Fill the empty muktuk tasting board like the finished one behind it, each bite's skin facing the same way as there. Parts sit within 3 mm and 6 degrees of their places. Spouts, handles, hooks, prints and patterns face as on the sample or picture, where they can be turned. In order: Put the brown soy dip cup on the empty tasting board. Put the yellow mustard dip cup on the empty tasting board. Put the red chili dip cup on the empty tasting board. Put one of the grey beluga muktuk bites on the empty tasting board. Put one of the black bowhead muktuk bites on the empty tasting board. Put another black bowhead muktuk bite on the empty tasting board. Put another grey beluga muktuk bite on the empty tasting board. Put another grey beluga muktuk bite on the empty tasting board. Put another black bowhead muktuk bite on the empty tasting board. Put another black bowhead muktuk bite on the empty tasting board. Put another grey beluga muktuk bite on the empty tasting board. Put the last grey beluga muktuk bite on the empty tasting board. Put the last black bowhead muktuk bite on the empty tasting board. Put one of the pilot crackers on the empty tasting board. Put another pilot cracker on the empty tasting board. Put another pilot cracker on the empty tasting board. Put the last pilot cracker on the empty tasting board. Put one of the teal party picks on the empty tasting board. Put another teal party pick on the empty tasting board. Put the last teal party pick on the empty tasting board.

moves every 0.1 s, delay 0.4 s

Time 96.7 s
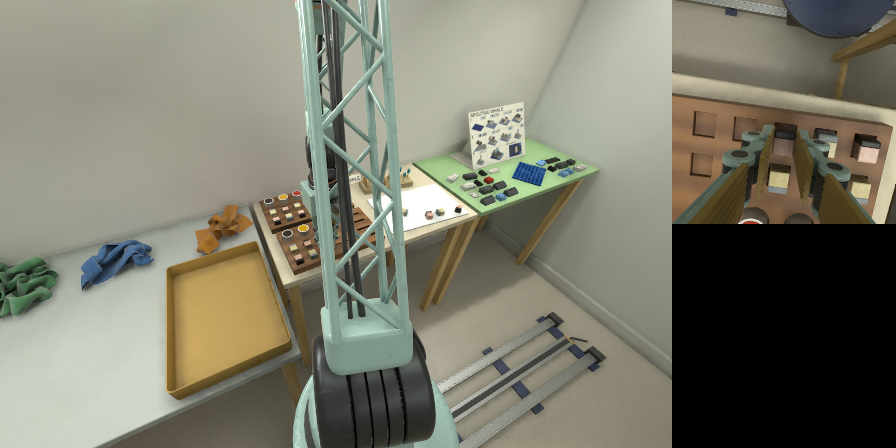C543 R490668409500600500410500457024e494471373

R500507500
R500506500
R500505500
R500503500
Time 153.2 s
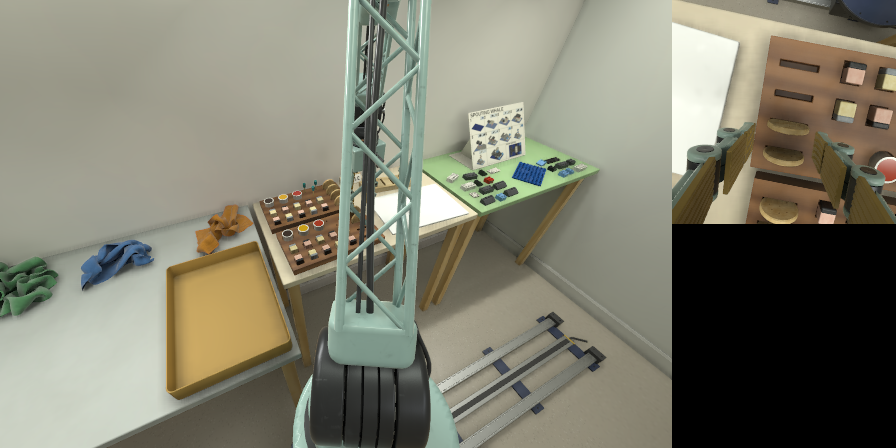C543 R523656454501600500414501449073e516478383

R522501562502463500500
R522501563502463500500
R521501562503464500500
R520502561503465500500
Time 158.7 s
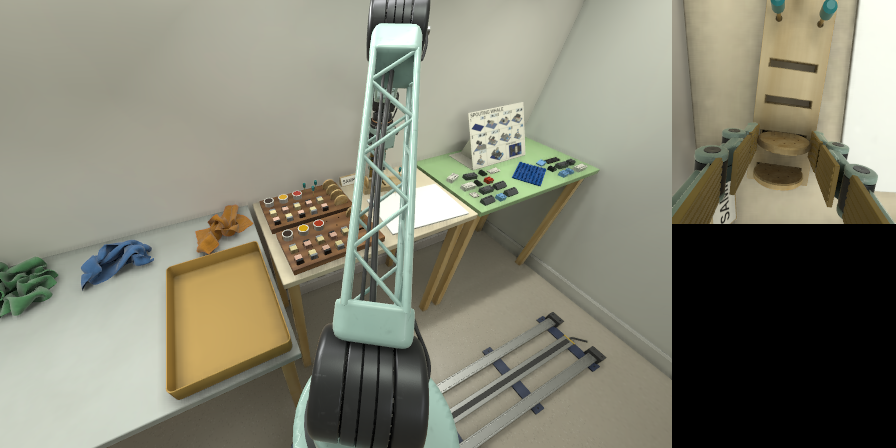C543 R546670516500600500527500404060e529521418

R500495500
R500486499500501500500
R499474496500502500500
R497464488500506500500
R494459477500512500500
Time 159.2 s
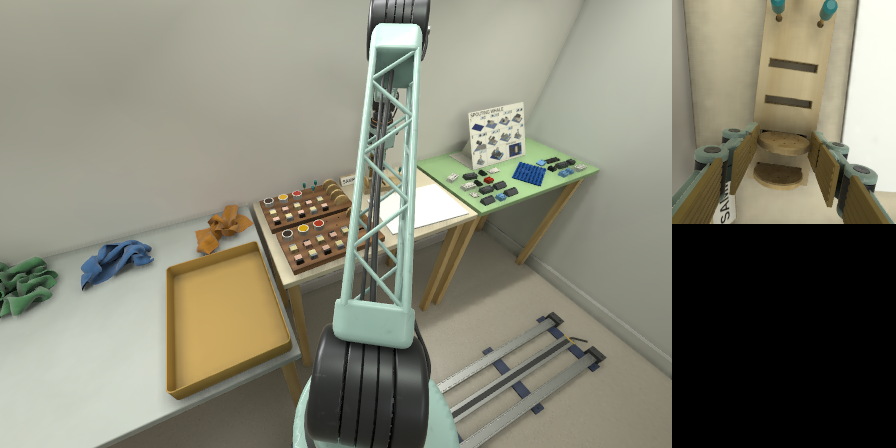C543 R546669516500600500527500404060e529520418

R491466463500519500500
R488477450499525500500
R486489442498529500500
R485496439498532501500
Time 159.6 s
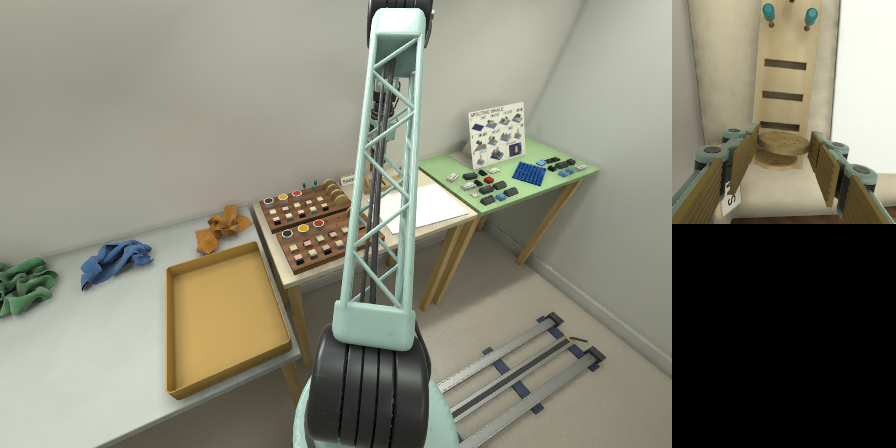C543 R544656511500600501518501402060e528509411

R485499438498532501500
R485500437498532501500
R485500437497532501500
R485501437497533501500
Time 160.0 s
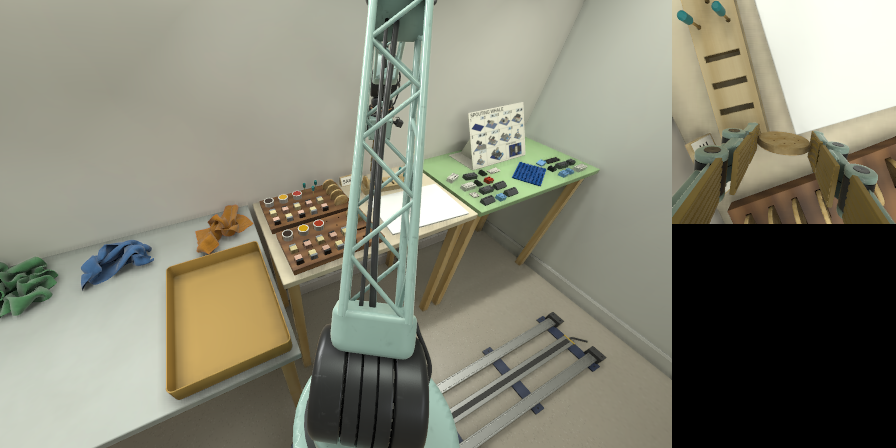C543 R539650489500600503479503402060e524491396

R485507438497532501500
R485514440497531501500
R487524448497527501500
R490532459497521501500
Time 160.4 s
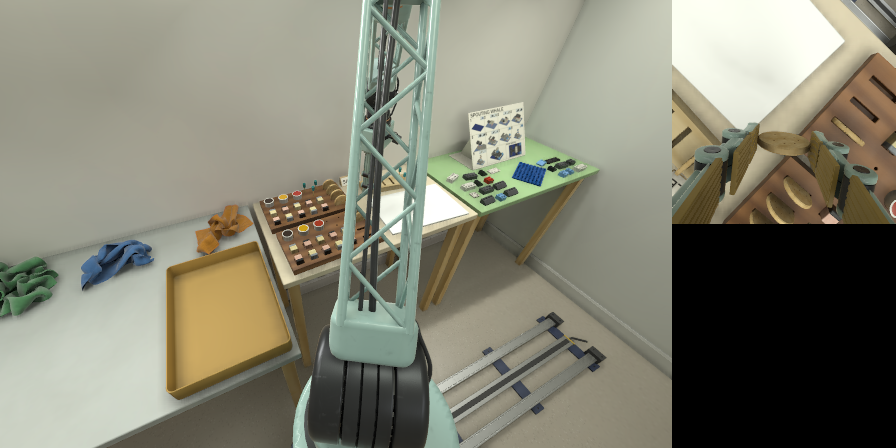C543 R532650464501600503437503422060e520478382

R494530473497514501500
R497522486497507501500
R499510495
R500504499499500500500
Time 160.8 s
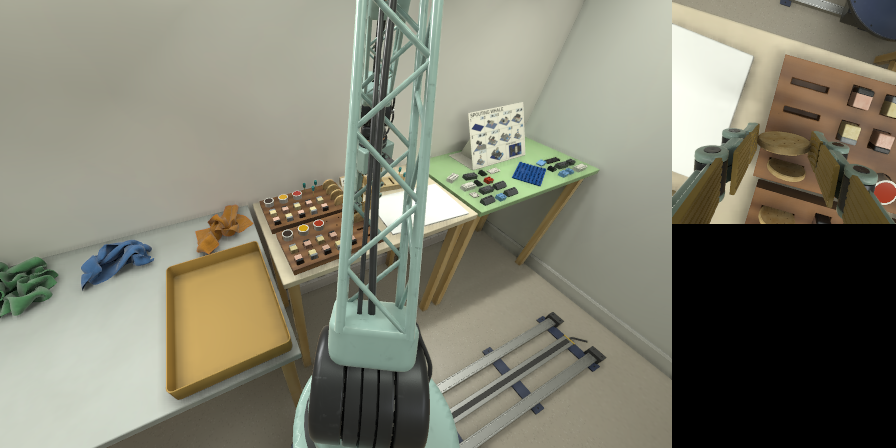C543 R526658443501600503413502451060e518474378

hold
hold
hold
R500503500
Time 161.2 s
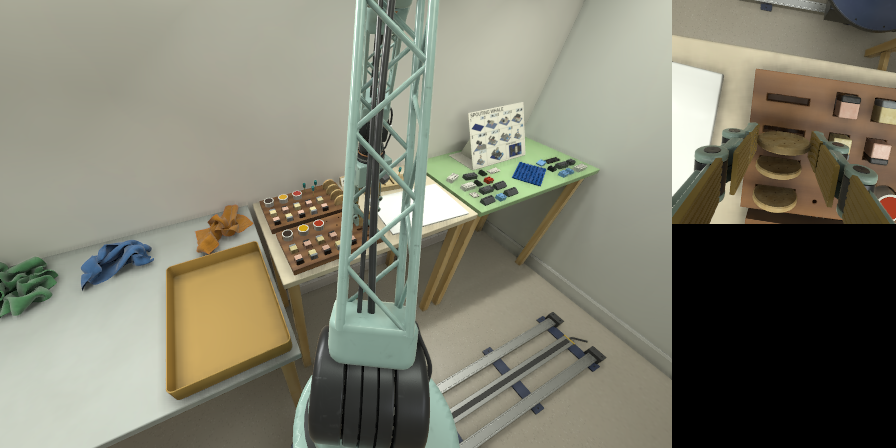C543 R525664439500600501410501457060e518477381

R500506500
R500508500
R500508500
R500508500
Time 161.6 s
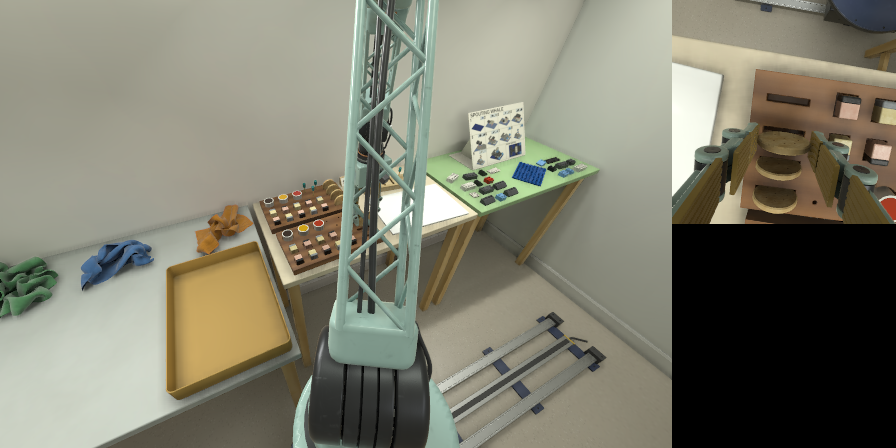C543 R525664439500600501410501457060e518477381

R500509500500501500500
R500508500
R500508500500500500500
R500506500
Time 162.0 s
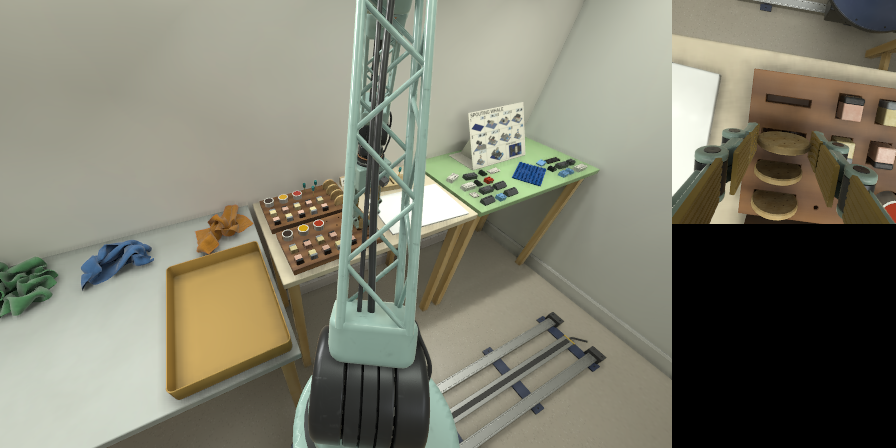C543 R525668439500600500410500457060e519479384

R500504500500500500508
hold
hold
hold
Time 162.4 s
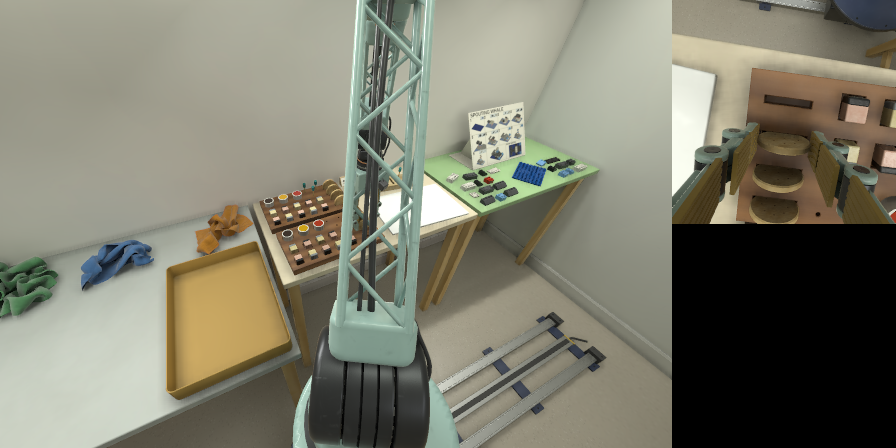C543 R525671439500600500410500457060e519481386

hold
hold
R500496500
R500490500
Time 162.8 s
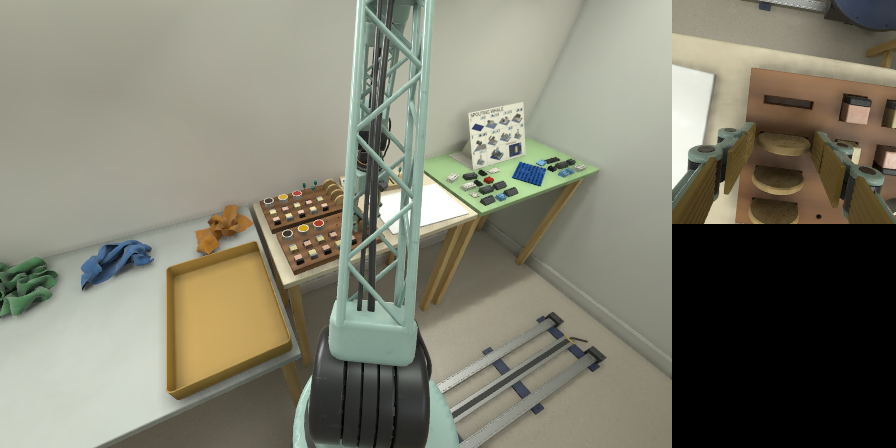C543 R525671439500600500409500458068e519481386

R500477500
R500468501
R500466503500499500500
R501474507499496500504
R502486520499489500500
R504495535499481500500
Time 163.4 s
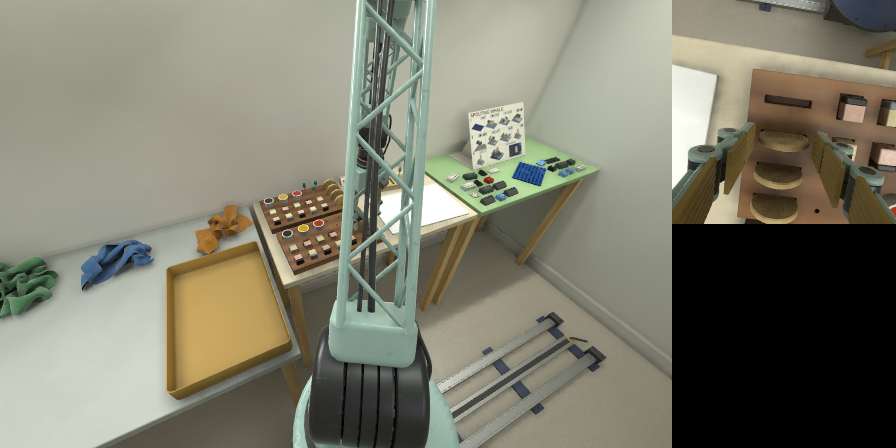C543 R525667439500600500409500458068e518478383

R505500551500473500500
R507501560500467500500
R507501565501465500500
R508501567501464500500
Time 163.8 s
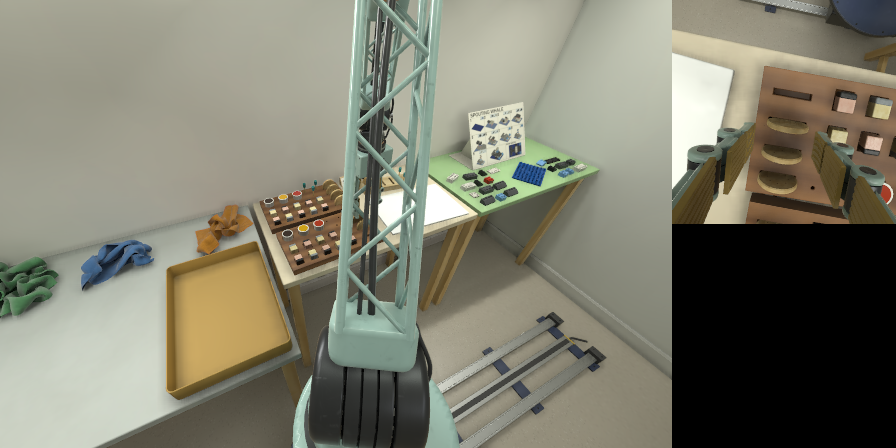C543 R526656445500600500414501448072e518475379

R508501568502464500500
R508501567502464500500
R507501568503464500500
R507501565503466500500
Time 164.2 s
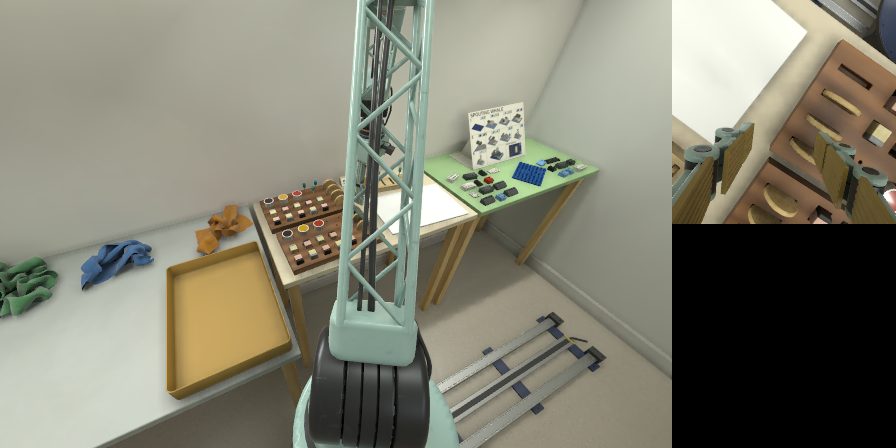C543 R529656469500600498447499416072e520486392

R506501557503470500500
R505503546503475500500
R503506530503484500500
R502509516503492500500
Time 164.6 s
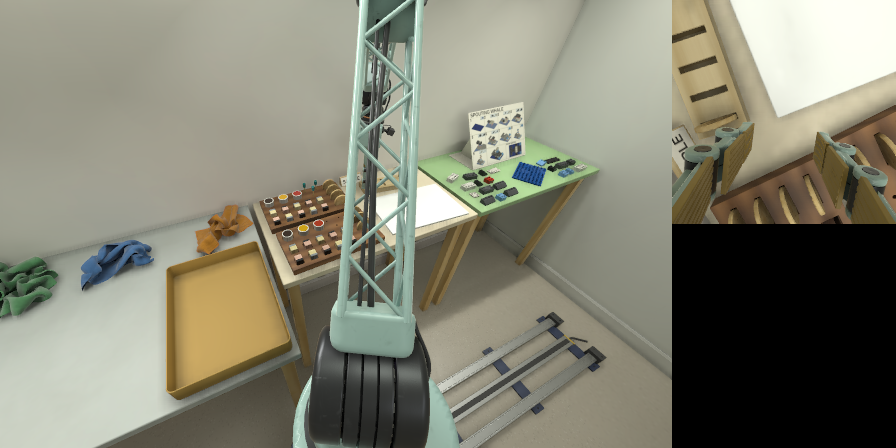C543 R533655496500600497495497400072e522502406

R501507506
hold
hold
hold
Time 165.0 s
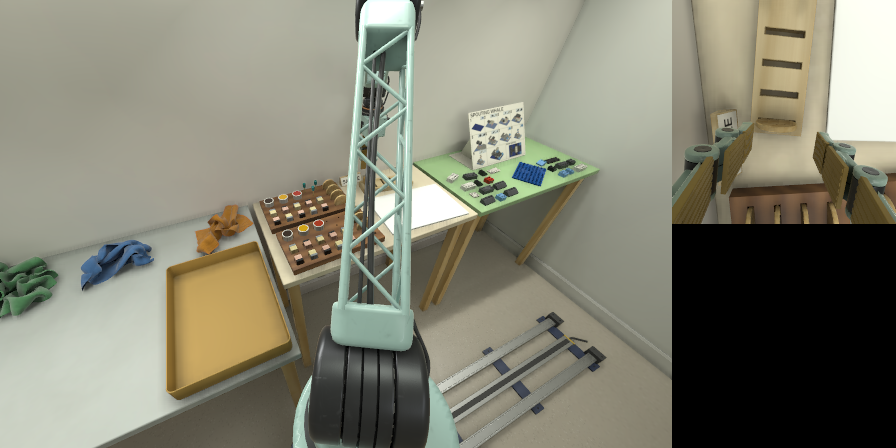C543 R535657512500600497525498403072e523512414

hold
R500503500
R500507500
R500513500
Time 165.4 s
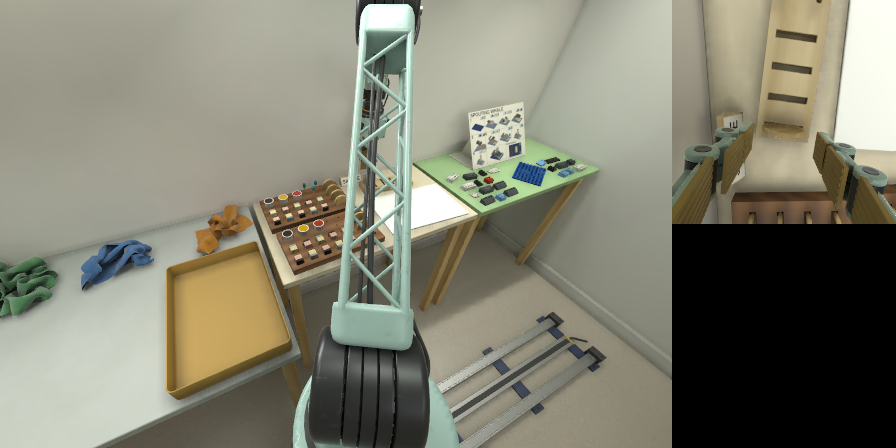C543 R535658513500600499527499404072e523512413

R500517501
R500520501
R500522500
R500520499501500500500
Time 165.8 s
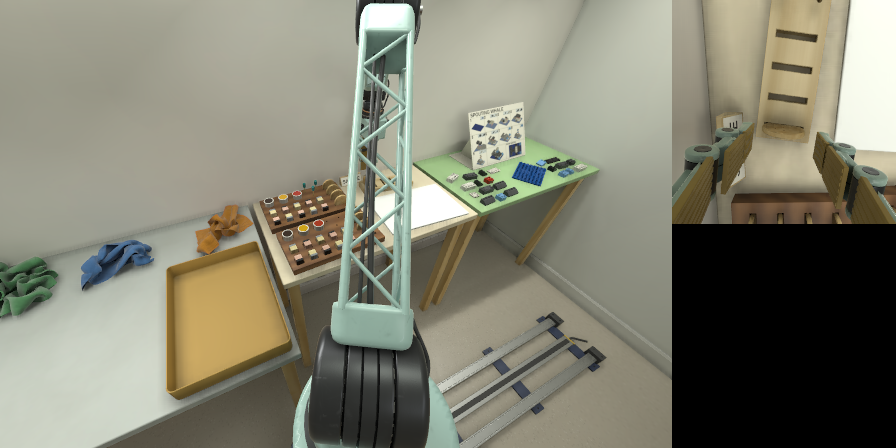C543 R535659513500600500527500404072e523512414

R500516500
R500509500
R500505500
R500502500
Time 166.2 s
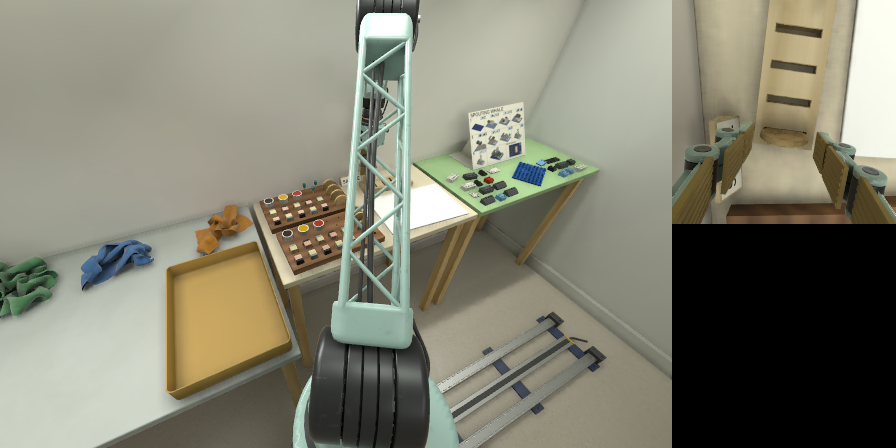C543 R535668513500600499526499404072e523517417

R500501500
hold
R500500500500500500488
hold
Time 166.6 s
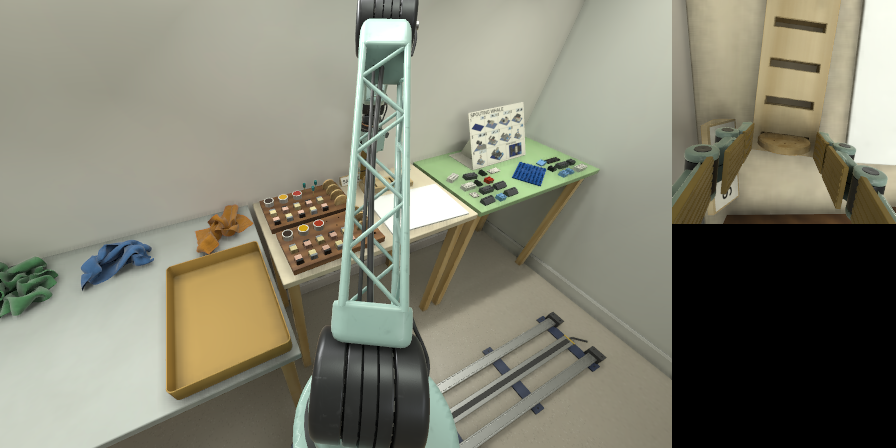C543 R535672513500600500526500404072e523519417

hold
hold
hold
hold
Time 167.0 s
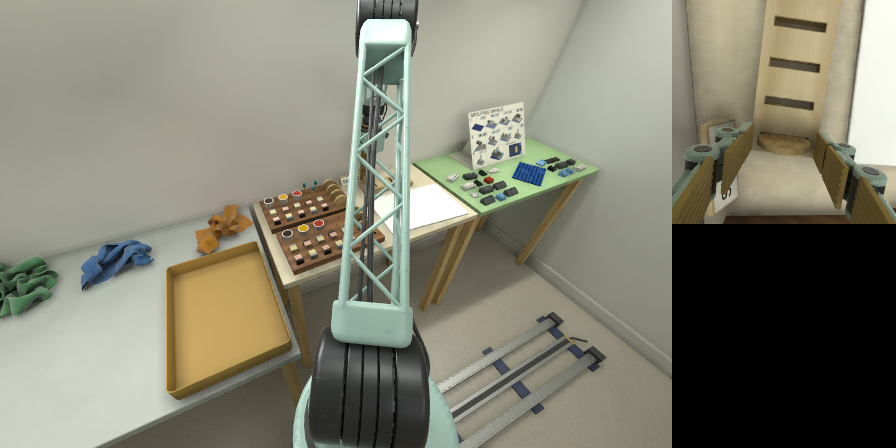C543 R535672513500600500526500404067e523519417

R500500500500500500504
hold
hold
R500500500500500500495
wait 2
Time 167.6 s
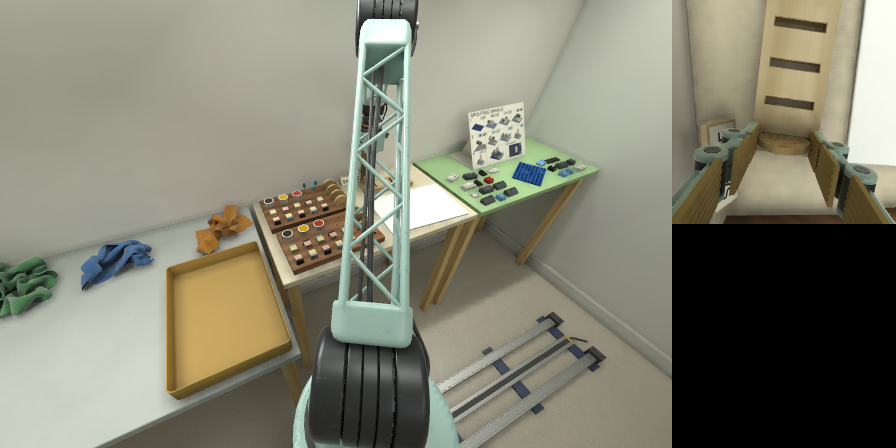C543 R535672513500600500526500404065e523519417

hold
hold
hold
hold
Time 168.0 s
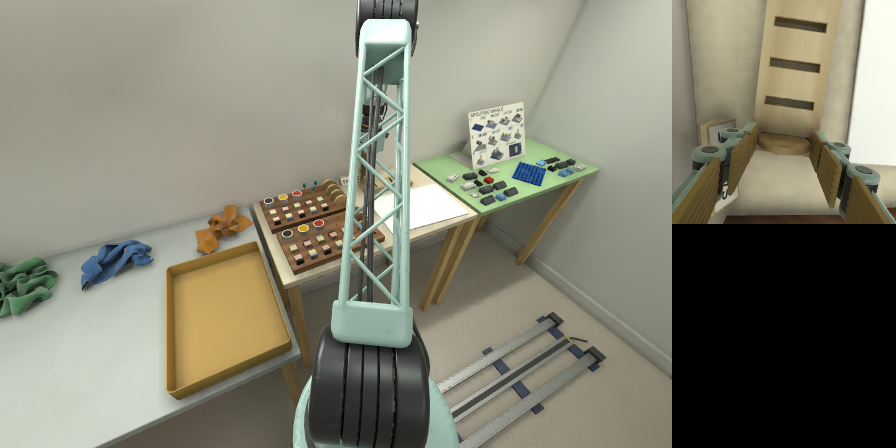C543 R535672513500600500526500404060e523519417

R500500500500500500504
hold
hold
R500500500500500500497
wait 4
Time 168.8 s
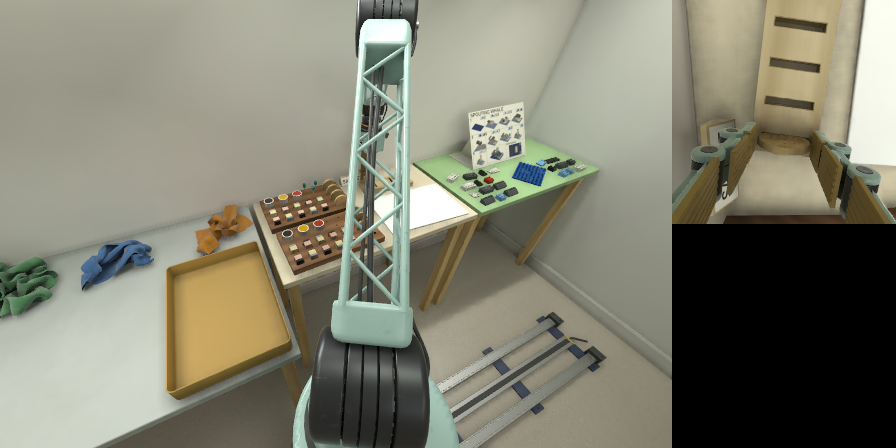C543 R535672513500600500526500404064e523519417

hold
hold
R500500500500500500504
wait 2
R500500500500500500495
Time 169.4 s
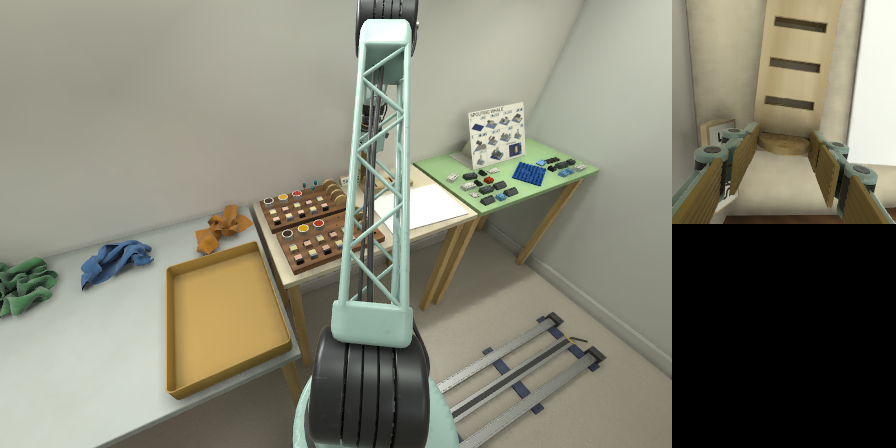C543 R535672513500600500526500404060e523519417

hold
hold
hold
hold
hold
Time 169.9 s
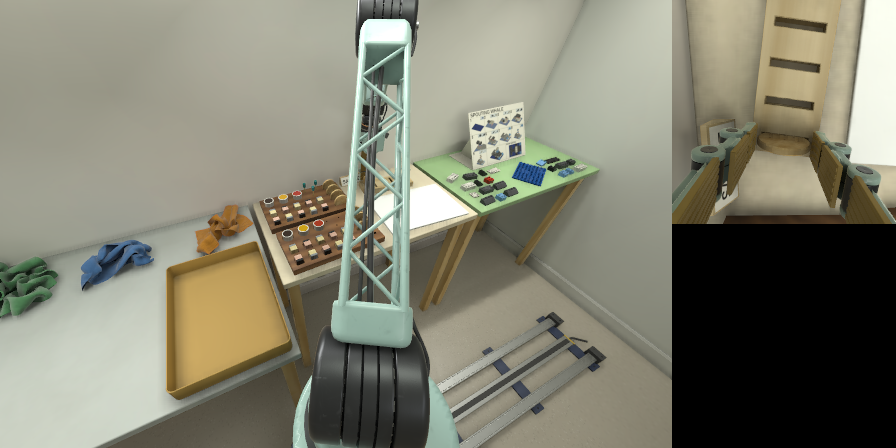C543 R535672513500600500526500404064e523519417

hold
R500496500
R500490500
R500476498500501500500
R500463494500503500500
R499455482500508500500
R498458468500515500500
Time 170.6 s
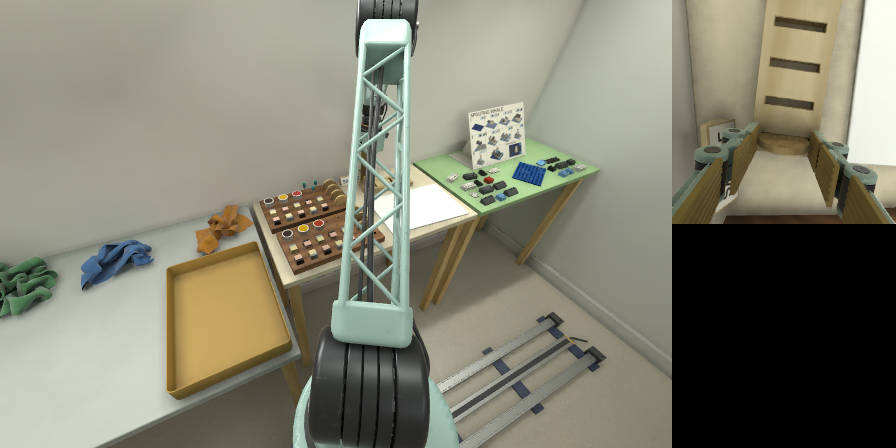C543 R535671513500600500526500404060e523518417

R498470451499523500500
R498483440499529500500
R498494433498532501500
R497498430498533501500
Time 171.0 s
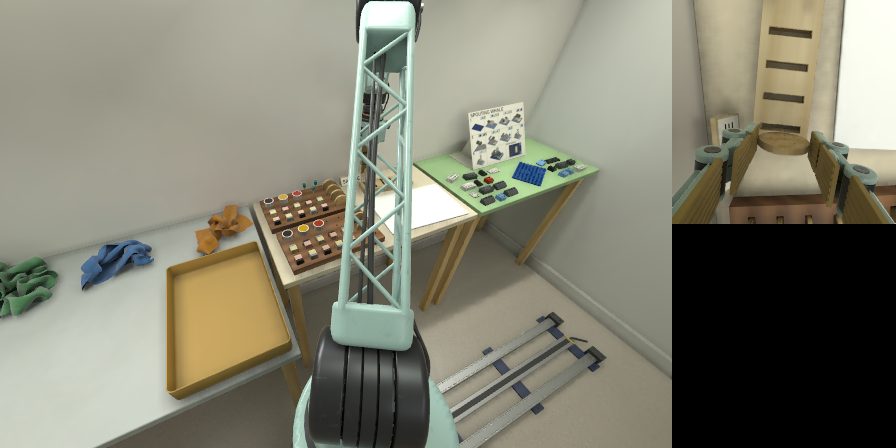C543 R535657508500600501519501402060e522504407

R497500430497533501500
R496501430497533500500
R497501431497532500500
R497502430497532501500
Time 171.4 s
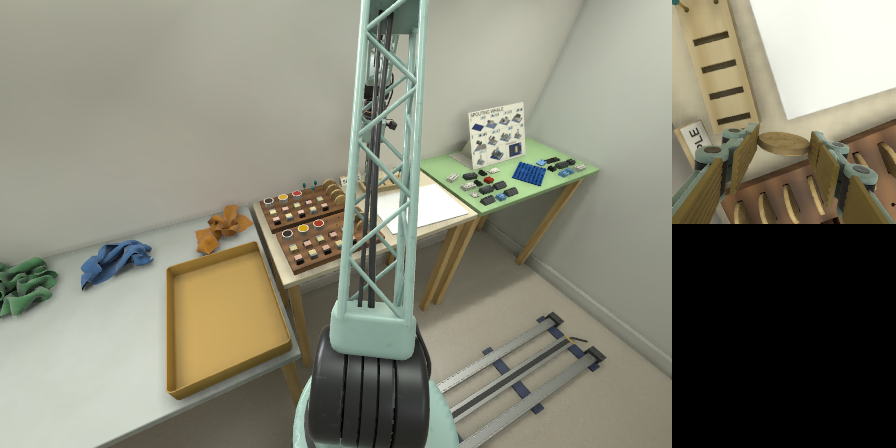C543 R533650484500600503478503402060e521486391

R498508432497532501500
R498516437497530501500
R498527450497524501500
R498534464496517501500
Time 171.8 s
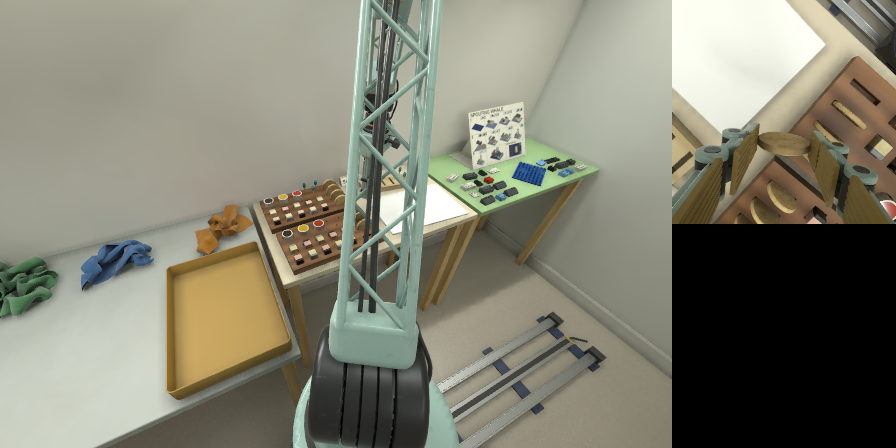C543 R532650459501600503441503419060e520476380

R499530481497509500500
R499519492
R500507498498501500500
hold
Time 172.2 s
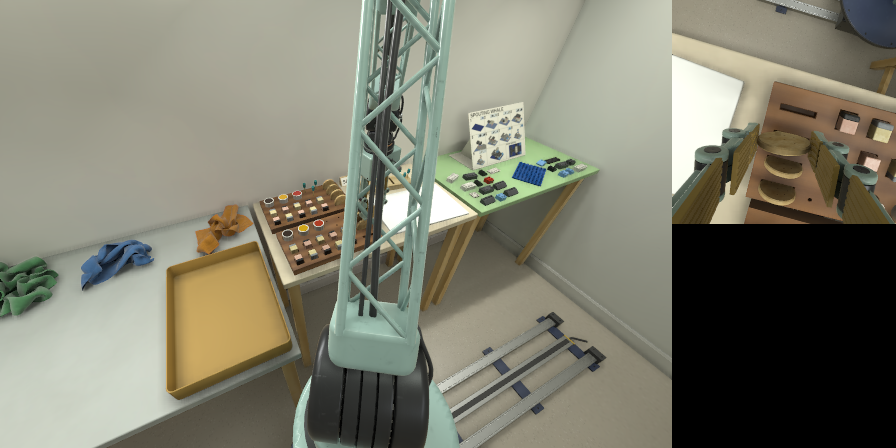C543 R530658433500600503412502452060e521471373

hold
hold
hold
R500503500
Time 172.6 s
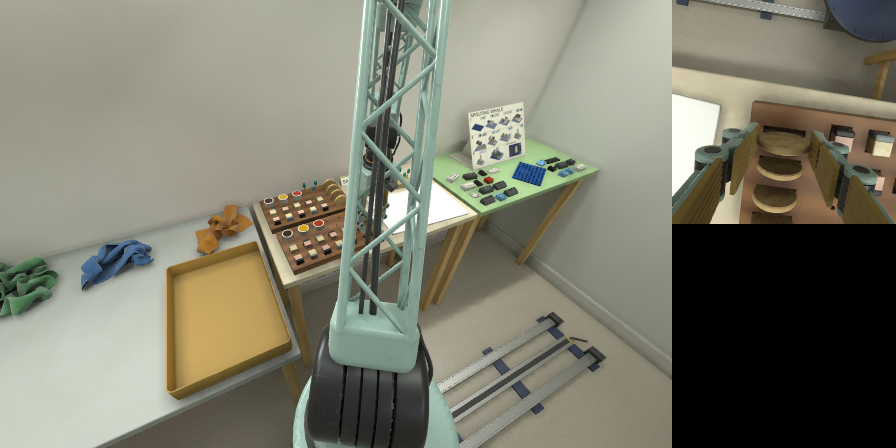C543 R530664429500600500409501458060e522474377

R500506500
R500508500
R500508500
R500508500
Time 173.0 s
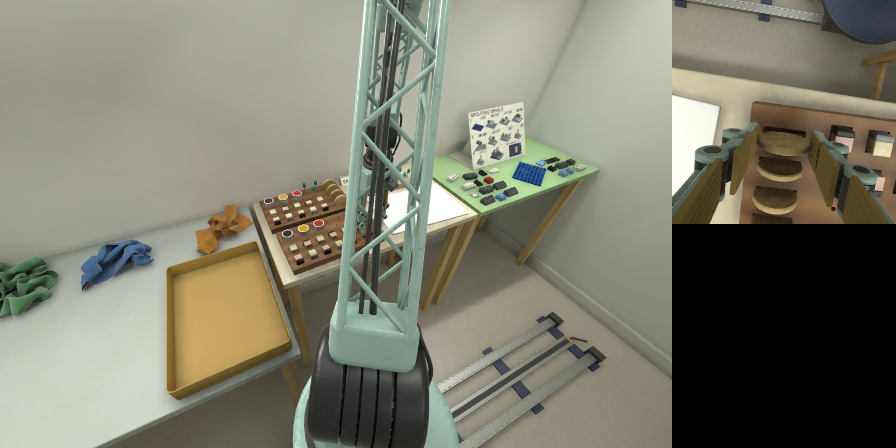C543 R530664429500600500409500458060e522474377

R500509500
R500509499
R500508500
R500506500
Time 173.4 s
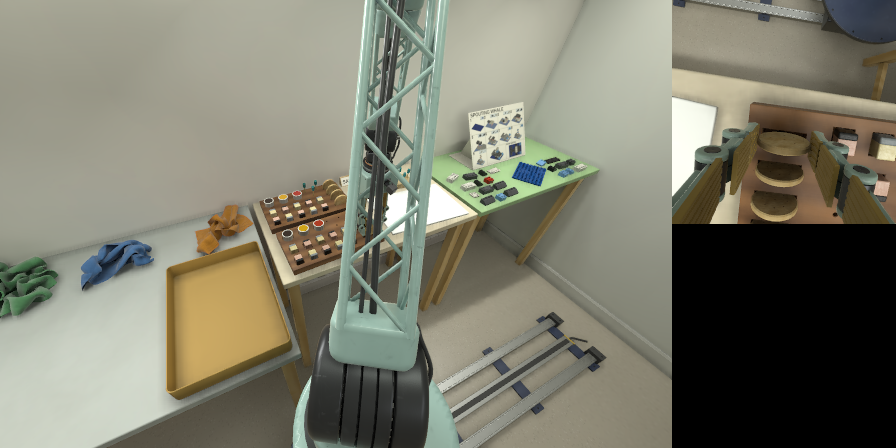C543 R530668429500600500409500458060e522477380

R500503500501500500509
hold
hold
hold
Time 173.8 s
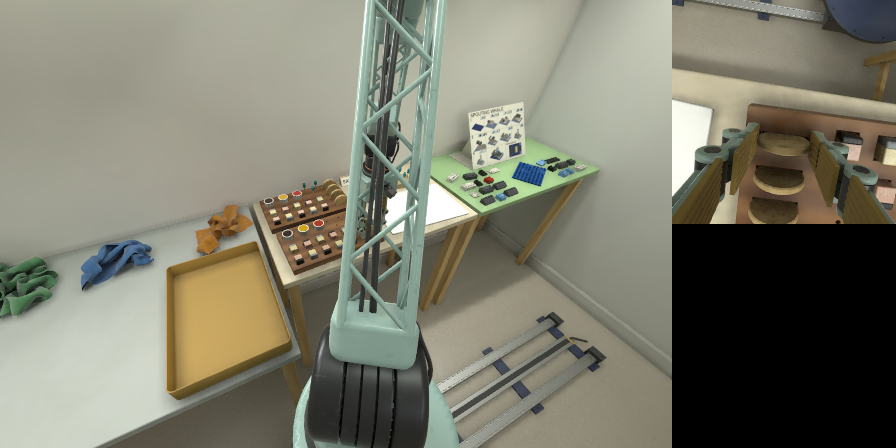C543 R530671429500600500409500458060e523479383

R500500500
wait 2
R500497500
R500491500
R500479500
R500468500
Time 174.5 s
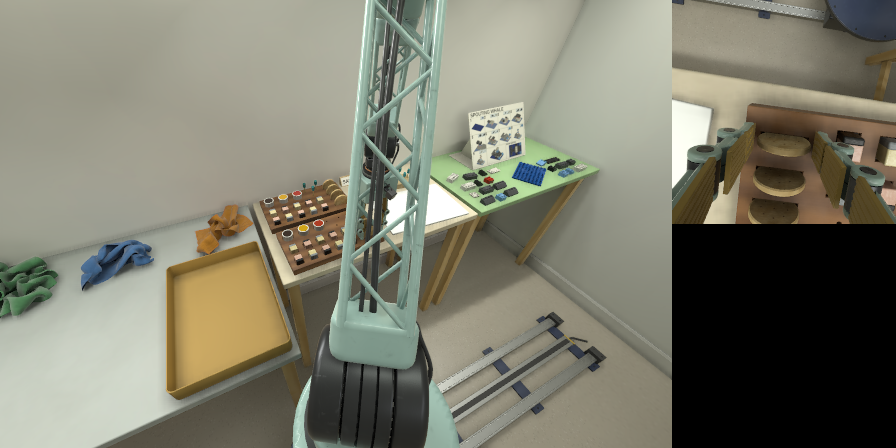C543 R530672429500600501409500458069e523479383

R501462503
R503464509
R509476521
R515488534499500501460
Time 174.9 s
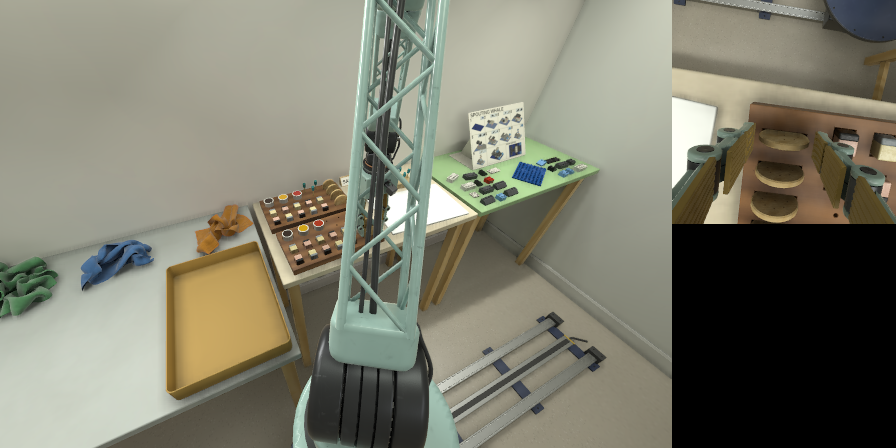C543 R530664429500600501409501458069e522474376

R521497547499500501460
R524500555500500501460
R526501559500500500463
R527501560
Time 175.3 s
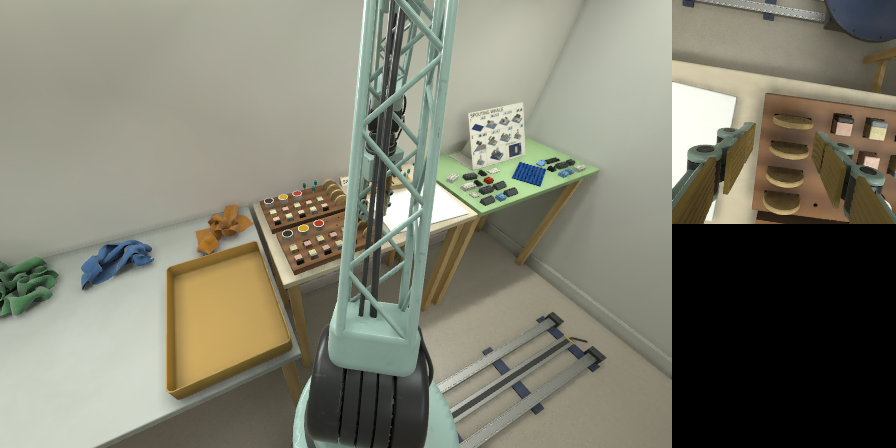C543 R534653437500600501409500457069e522470372

R527501561
R527501560502500500500
R527501560
R526501560
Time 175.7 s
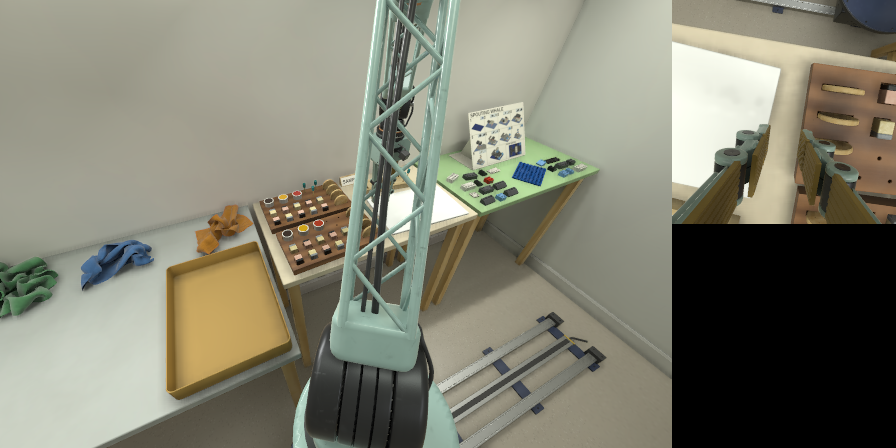C543 R544653459498600498410498457026e529480384

R526501560502500500500
R526502560
R528502561
R526502560
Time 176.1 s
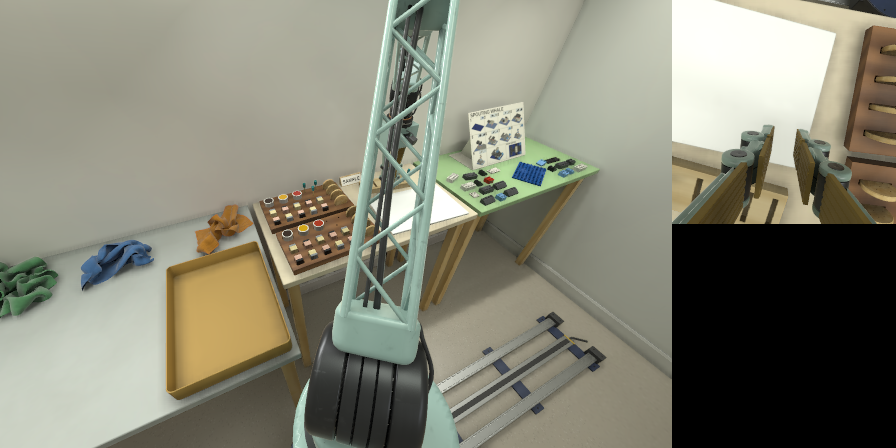C543 R554652480498600497410497457026e534490393

R526502559503500500500
R524503557
R522505549
R517508541
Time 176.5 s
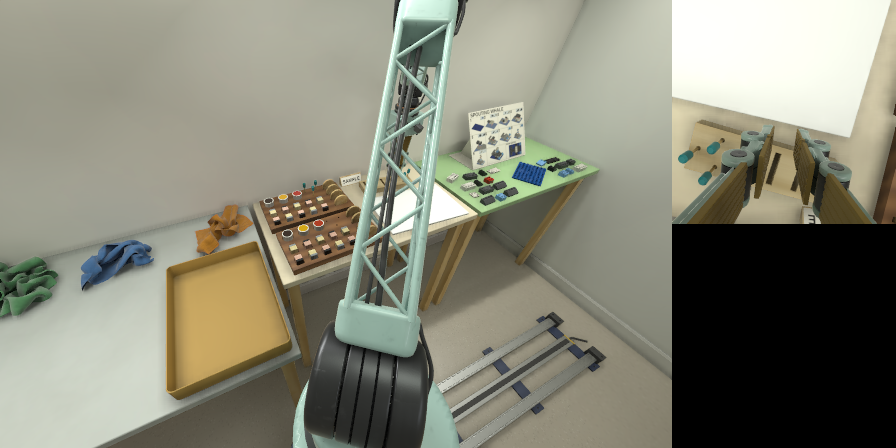C543 R566652507497600497410496457026e542512410

R512512527
R506513515
R503509506
R501504503
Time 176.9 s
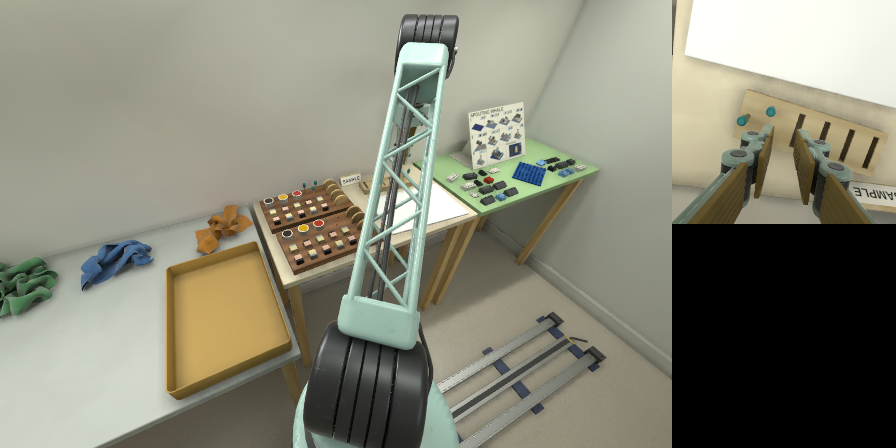C543 R575653527496600497410495457026e547534421

hold
hold
R499505500
R500509501
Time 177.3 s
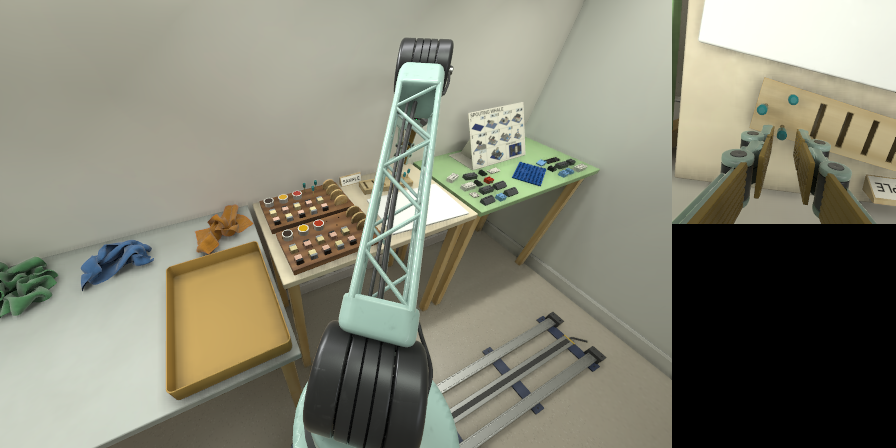C543 R577657531496600498410496457026e548540423

R500515501
R500517500
R500516500
R500513500
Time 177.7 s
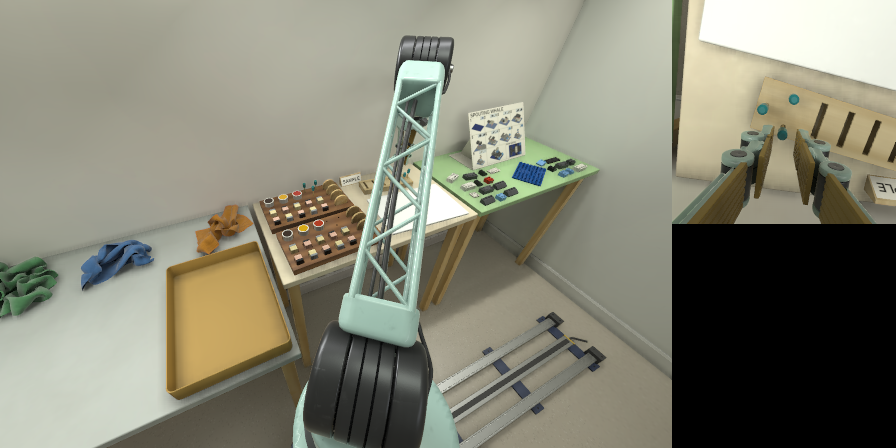C543 R577659531497600499410497457026e548539423

R500509500
R500506500
hold
hold
